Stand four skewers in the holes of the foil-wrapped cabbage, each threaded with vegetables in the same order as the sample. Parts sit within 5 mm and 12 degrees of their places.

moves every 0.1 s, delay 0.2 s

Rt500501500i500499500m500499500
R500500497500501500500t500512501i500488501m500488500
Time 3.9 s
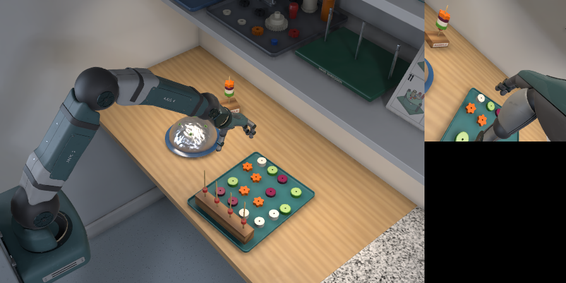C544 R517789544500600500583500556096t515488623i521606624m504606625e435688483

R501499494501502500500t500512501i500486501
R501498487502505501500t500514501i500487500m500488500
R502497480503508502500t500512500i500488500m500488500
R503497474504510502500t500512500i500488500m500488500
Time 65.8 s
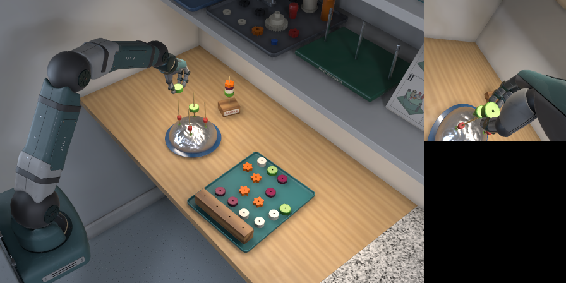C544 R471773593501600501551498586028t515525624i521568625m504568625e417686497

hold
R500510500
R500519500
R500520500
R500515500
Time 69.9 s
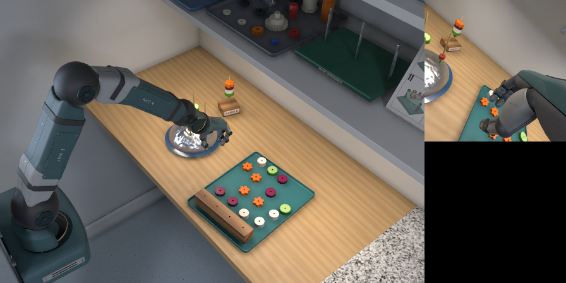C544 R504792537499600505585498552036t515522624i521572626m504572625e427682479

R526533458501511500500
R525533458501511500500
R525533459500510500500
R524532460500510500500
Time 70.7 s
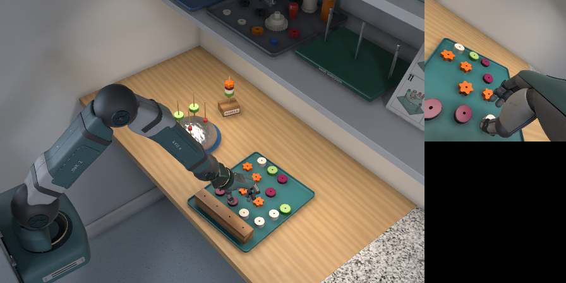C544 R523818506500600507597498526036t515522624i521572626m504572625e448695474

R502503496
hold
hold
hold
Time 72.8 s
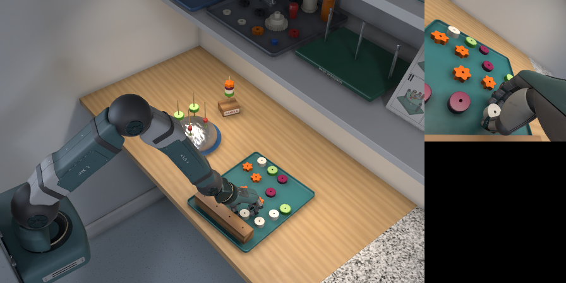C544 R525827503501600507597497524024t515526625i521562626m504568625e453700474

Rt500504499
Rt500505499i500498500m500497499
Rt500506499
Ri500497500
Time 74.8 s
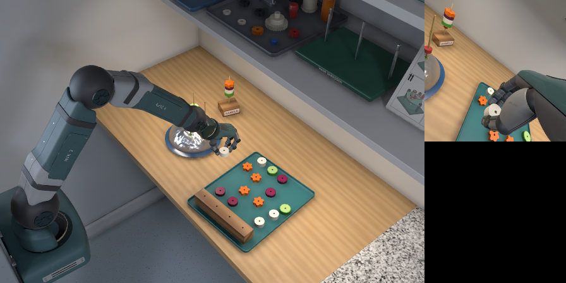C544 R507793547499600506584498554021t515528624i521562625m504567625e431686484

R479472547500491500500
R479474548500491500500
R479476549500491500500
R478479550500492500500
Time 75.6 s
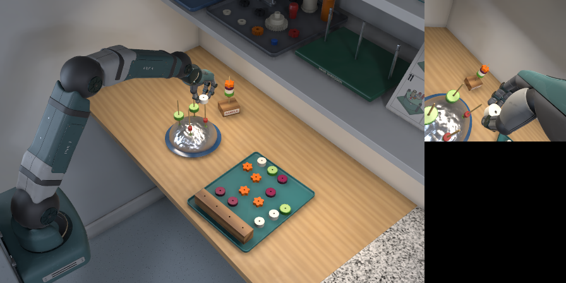C544 R490774587497600506568498574021t515528624i521562625m504567625e424689496

R486498532501495500500
R491499518
R496500507501499500500
R499501502
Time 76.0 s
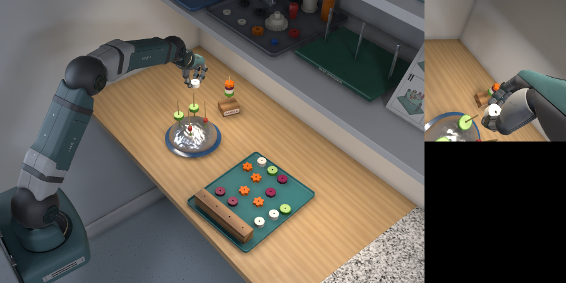C544 R484773602496600505562498578021t515528624i521562625m504567625e424694504

R500501500
hold
hold
R499510501
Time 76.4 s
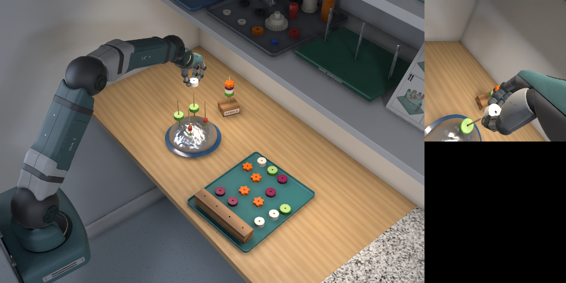C544 R484773602497600506562498579021t515528624i521562625m504567625e424695504

R498519502
R498520502
R499515501
R499512500
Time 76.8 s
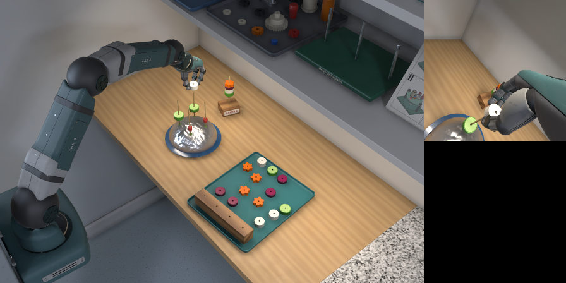C544 R483779603496600506562498579021t515528624i521562625m504567625e425696505

R500513500
R500519500
R500526500
R499531501500499500500
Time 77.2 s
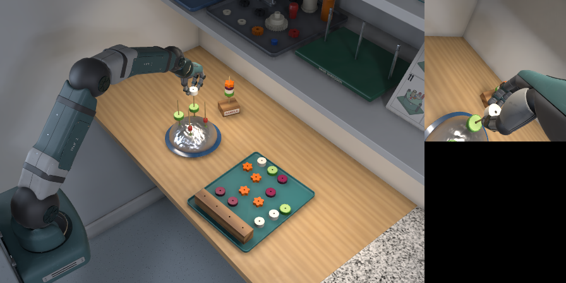C544 R483785603496600506562498579021t515528624i521562625m504567625e426698507

R499532501
R499524501
R500514500500500500500t500503500m500498500
R500506500t500501500i500499500m500499500
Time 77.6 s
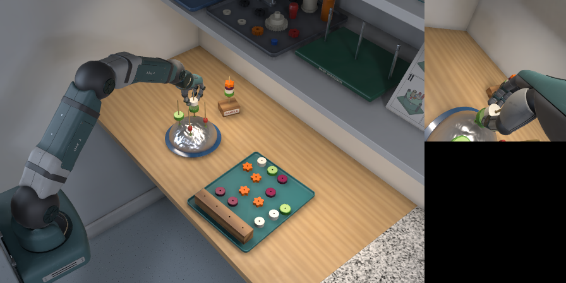C544 R483798603496600505561498579021t515528624i521562625m504567625e428703510

Rt500499500i500501500m500501500
R500501500t500497500i500504500m500503500
Rt500495500i500506500m500505500
hold
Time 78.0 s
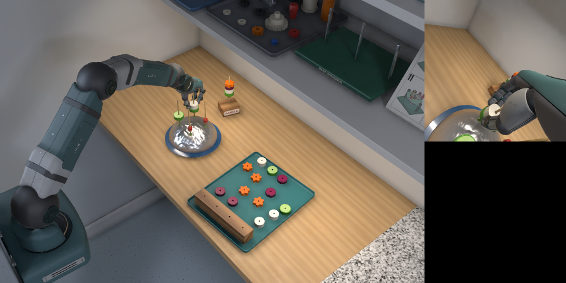C544 R483799603496600505561498579024t515526625i521563625m504568625e428704511

Ri500505500m500501500
R500498500
R500491500
R500482499i500501500
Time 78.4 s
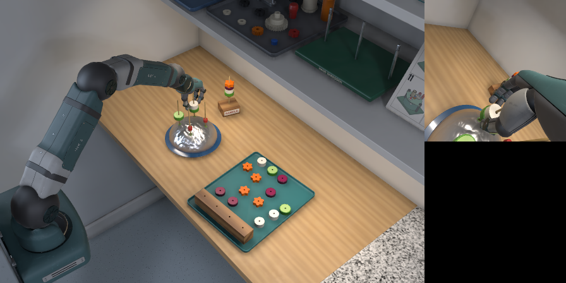C544 R483799603496600505561498579033t515522625i521570625m504571625e428704511

R501469498
R504460496500501500500
R512463489500503500500
R520474480500504500500
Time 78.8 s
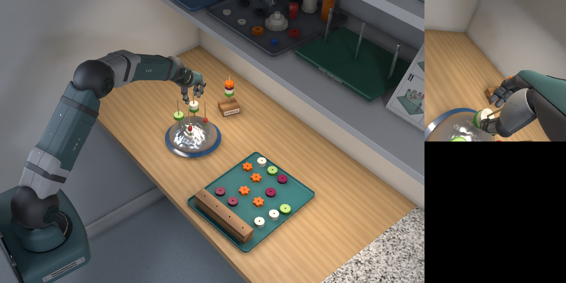C544 R483787603497600506561498579034t515522625i521571625m504571625e426699507

R529489470499506500500
R533499462499507500500
R532508457499507499500
R529513454500507499500
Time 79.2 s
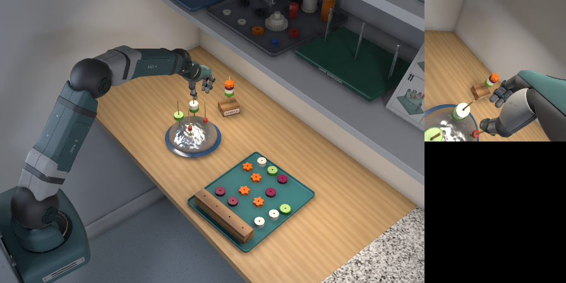C544 R494781591497600505568498574034t515522625i521571625m504571625e428695501

R525517452499507499500
R522519451499507499500
R521520450499507500500
R521520450499508500500
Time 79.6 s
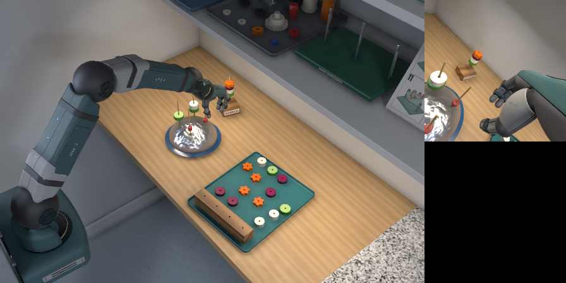C544 R504788572499600505575498566034t515522625i521571625m504571625e431691494

R522520451499508499500
R522520451499508499500
R521520451499508499500
R521520450499508500500
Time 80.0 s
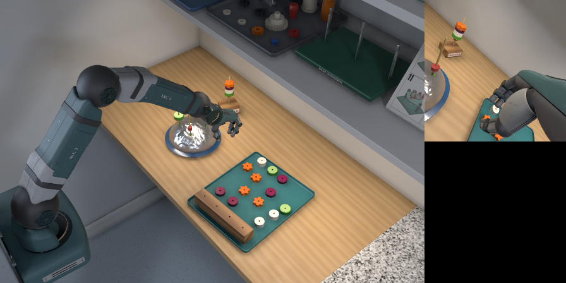C544 R513796551500600504582498557034t515522625i521571625m504571625e435691487

R521520450499508500500
R521520450499508500500
R521520450499508499500
R522520451499509499500
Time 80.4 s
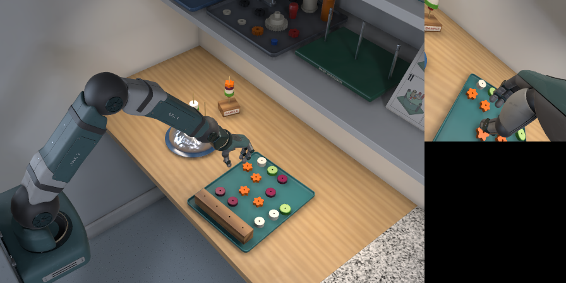C544 R521805531501600502588498547034t515522625i521571625m504571625e441692482

R521521450499509500500
R521520450499509500500
R520519451499509500500
R519518454499508499500
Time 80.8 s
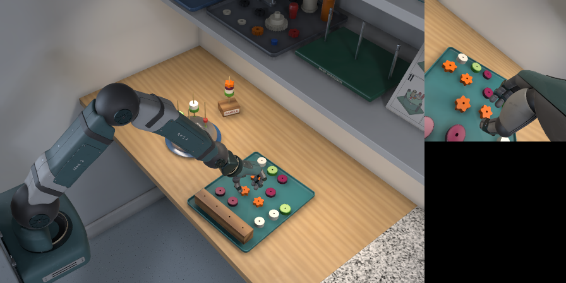C544 R529813511501600501594498535034t515522625i521571625m504571625e448696475

R515514465500507499500
R510509476500505500500
R505505488
R502502495
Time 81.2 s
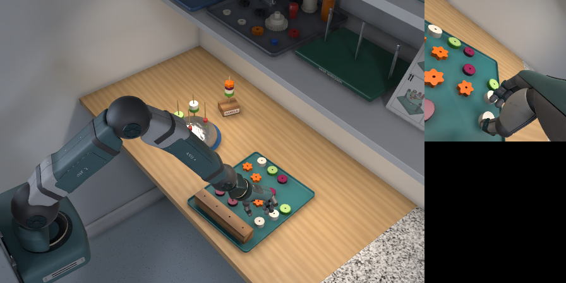C544 R535819496502600501597498525034t515522625i521571625m504571625e453699470

hold
R500500499
hold
hold
R500506500
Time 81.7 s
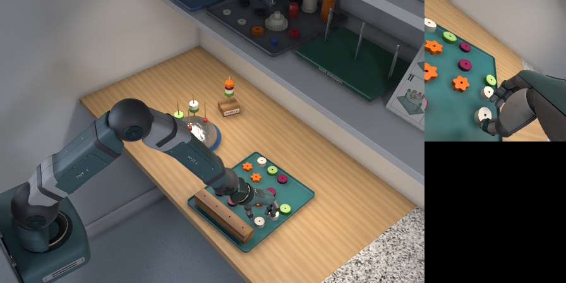C544 R536820495502600501597498525034t515522625i521571625m504571625e454700470

R500512499
R500515499
R500514499
R499510500
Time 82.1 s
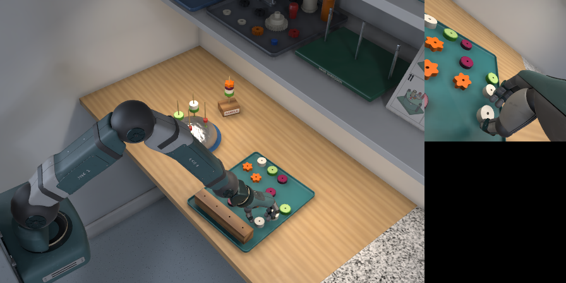C544 R536824494502600500597498525034t515522625i521571625m504571625e456702470

R500506500
hold
R500500500
Rt500506500i500496500m500495500
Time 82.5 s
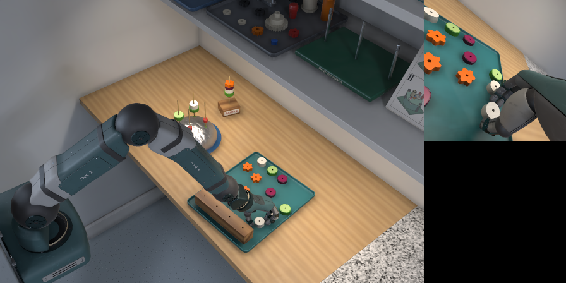C544 R536827494502600500597498525034t515522625i521571625m504571625e457704470

hold
Rt500506500i500496500m500495500
Rt500506500i500496500m500495500
Rt500502499i500501500m500499499
Rt501506498i500498499m500499499
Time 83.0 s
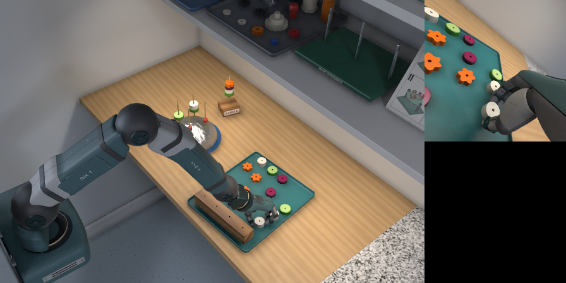C544 R536827495502600500597498525025t515526625i521567625m504566626e457704470

Rt501510498i500496499m500498499
Rt501509498i500494499m500497499
Rm500496499
Rt500508498i499494499
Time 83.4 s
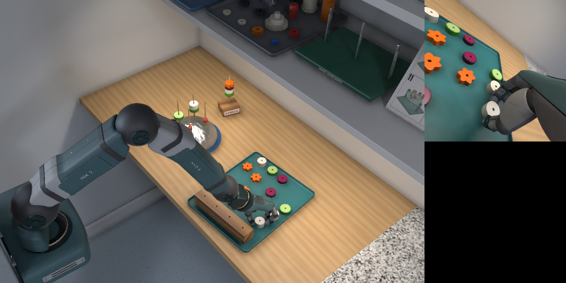C544 R536827495502600500597498525023t515529624i522567625m504566625e457704470

Rm500496499
hold
hold
R500492500t500507498i500495499
R499484501t500506499i500496499m500497499
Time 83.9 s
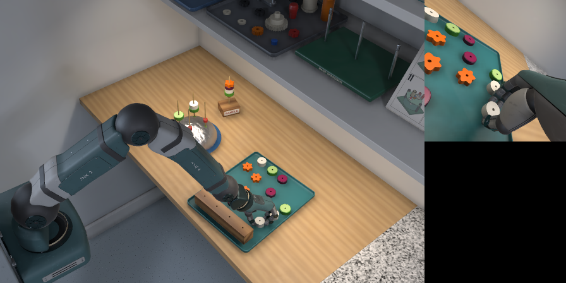C544 R536827495502600500597498525022t515529624i521566625m504565625e457704470

R494478508500498500500m500498499
R488476516500496500500t500505499
R482474528500494500500i500497499
R476475536500492500500
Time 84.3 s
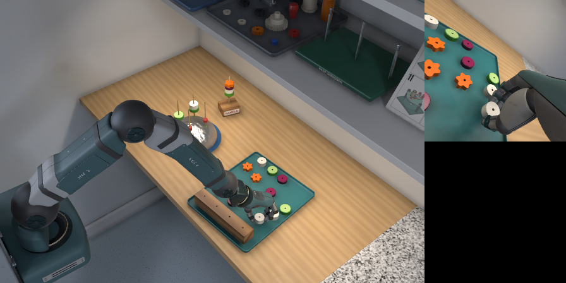C544 R534820497502600500596498527023t515528625i521566625m504565625e452698471

R473475541500491500500
R471475542500491500500
R471475543500490501500
R471474543500490500500
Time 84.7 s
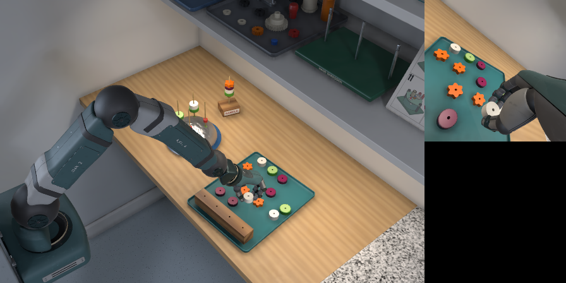C544 R524809511502600501593498538023t515528625i521566625m504565625e442691475

R471475543500490500500t500505499
R471475543500490501500
R471475544500490501500
R471475544501490500500
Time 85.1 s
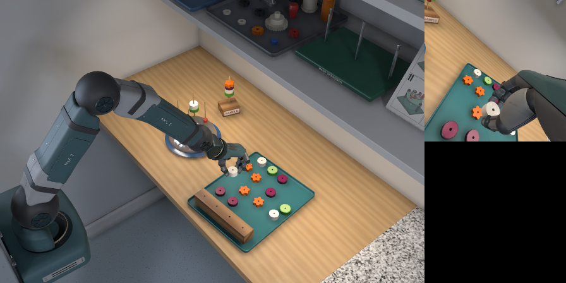C544 R513799529502600501586498551023t515528625i521566625m504565625e433685479

R470475543501490500500
R470474543500490500500
R471475543500490501500
R471475543500491501500
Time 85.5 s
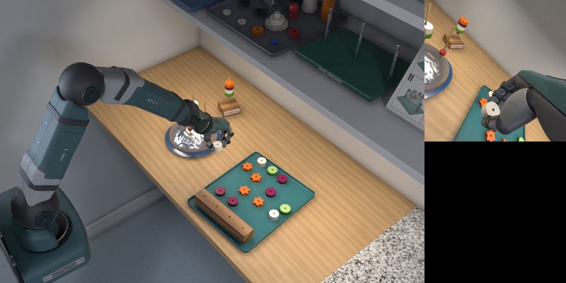C544 R501788546502600501578498563023t515528625i521566625m504565625e425682482

R470477544501491500500
R469480545501490500500
R468484545500490500500
R468487546500490500500
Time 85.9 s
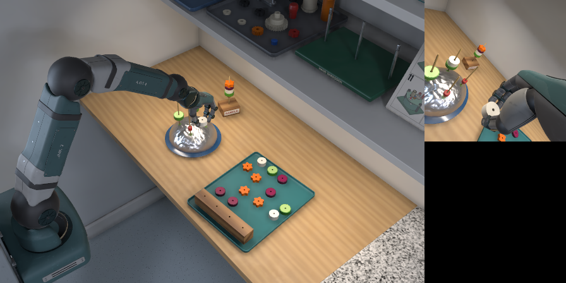C544 R489778564502600502568498573023t515528625i521566625m504565625e419681485

R468491545500491500500
R470494543500491500500
R476497533500493500500
R484499522501496500500
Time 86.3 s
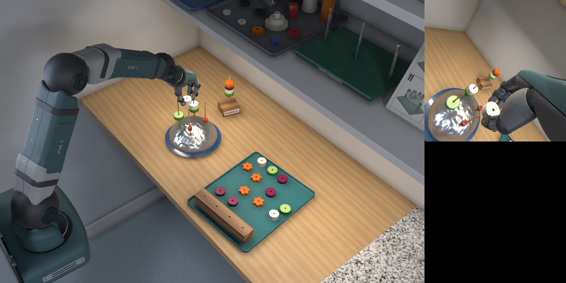C544 R477773583501600501557498582023t515528625i521566625m504565625e417683492

R491501511
hold
hold
R500500500500500500500
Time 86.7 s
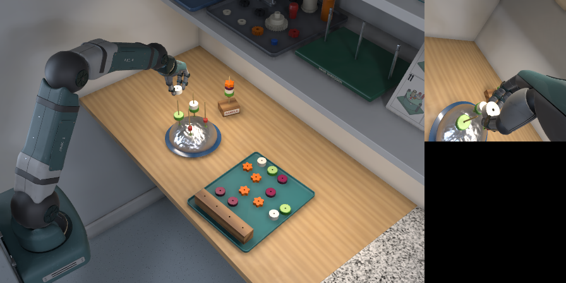C544 R471773591501600502553498585023t515528625i521566625m504565625e416685495

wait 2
R500510500
R500519500
R500520500
R500515500
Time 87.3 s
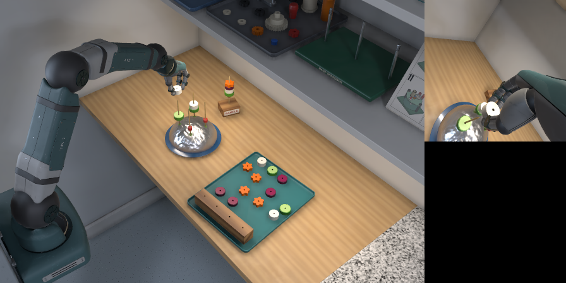C544 R471776591501600502553498585023t515528625i521566625m504565625e417686496

R500512499
R500513500
R501519501
R500526501
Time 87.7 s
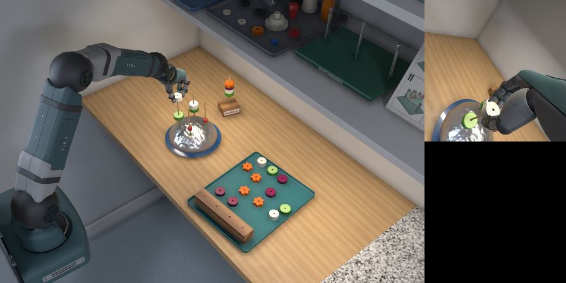C544 R471782591501600502553498585023t515528625i521566625m504565625e418687498

R500531502
R500532502
R500524501
R500514500t500504499i500498500m500499500
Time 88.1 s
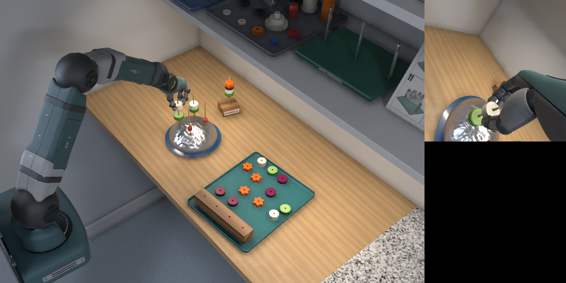C544 R471793592501600502552498585023t515528625i521566625m504565625e421692503

R500506500t500501500i500499500
R500503500t500499500i500501500m500501500
Rt500497500i500503500m500503500
Rt500495500i500505500m500506500
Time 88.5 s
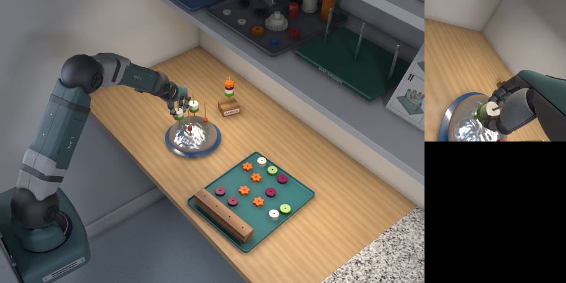C544 R471799592501600502552498585024t515527625i521567625m504565625e422694505

Rt500494500i500506500m500508500
Ri500503500m500505500
Rt501498500
R500495500
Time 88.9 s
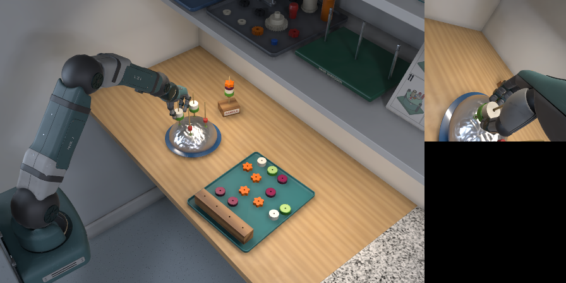C544 R471799592501600502552498585036t514522625i521573625m504572625e422694505

R500487500
R500476499
R502463497
R509459492500502500500
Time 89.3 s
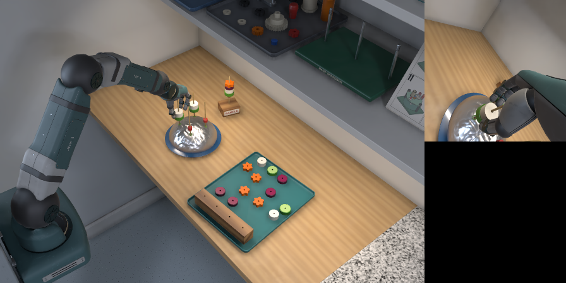C544 R471796592501600502552498585037t515520625i521573625m504573625e421692503

R518467484500504500500
R528483474500507500500
R534497465499509500500
R535509459499509500500
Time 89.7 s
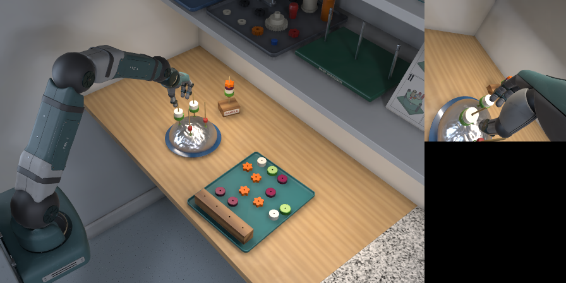C544 R476781587501600502556497583037t515520625i521573625m504573625e420686495

R530521455500509500500
R525528454500509500500
R521532454500509500500
R520533454500508500500
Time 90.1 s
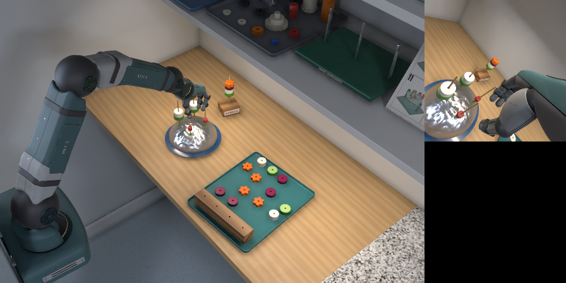C544 R489787570501600502567498575037t515520625i521573625m504573625e424685490

R519533454500508500500
R519533454499509500500
R519533454500509500500
R519533455500509500500
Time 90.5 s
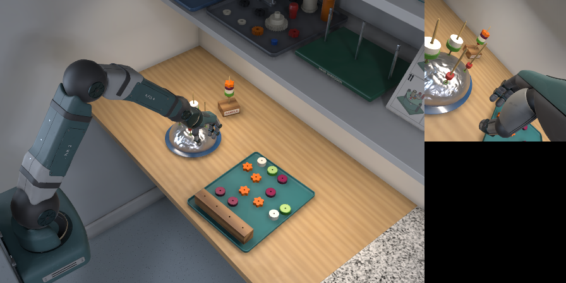C544 R496801551502600502575498566037t515520625i521573625m504573625e430687487

R518533455500509500500
R516528460499508500500
R512520471500506500500
R507512482
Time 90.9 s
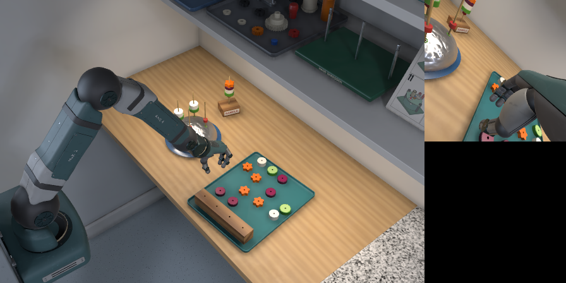C544 R503814533502600501584498555037t515520625i521573625m504573625e439691485

R504506491500501500500
hold
R501501499500500500500
hold
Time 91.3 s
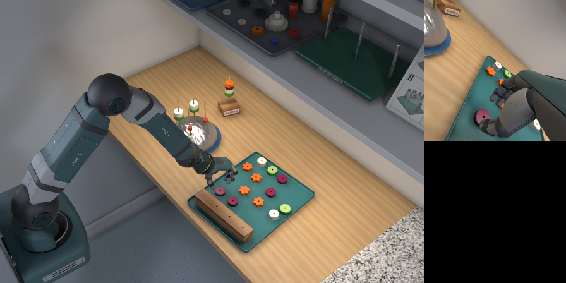C544 R506819527502600501586498551037t515520625i521573625m504573625e441693484

hold
hold
R500508500
R500516499
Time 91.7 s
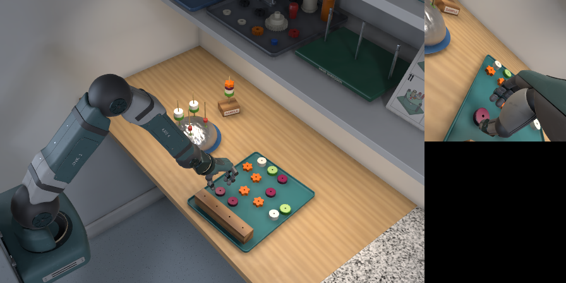C544 R506819527502600501586498551037t515520625i521573625m504573625e441693484

R500518500
R500515500
R499509500
R500505500
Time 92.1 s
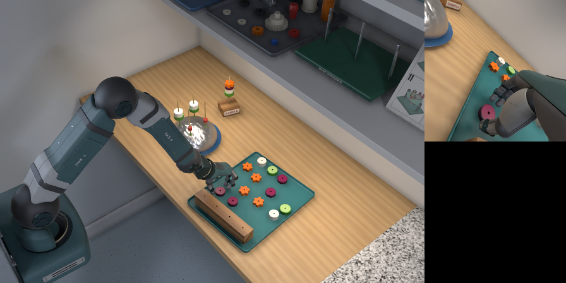C544 R506826527502600501586498551037t515520625i521573625m504573625e445697486

R500502500
hold
Rt500507500i500495500m500495500
hold
Ri500495500m500495500
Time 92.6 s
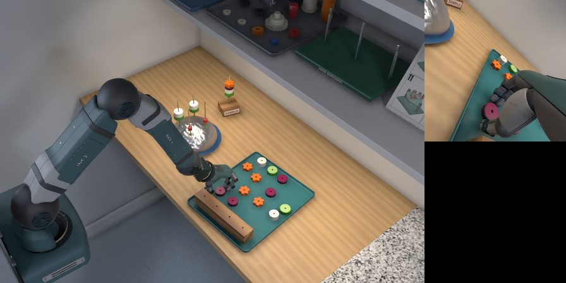C544 R506827527502600501586498551037t515520625i521573625m504573625e445698486

Rt500506500i500495500m500495500
Rt500501500i500495500m500495500
Rt500504499i500499500m500499500
Rt500509498i499497499m501499499
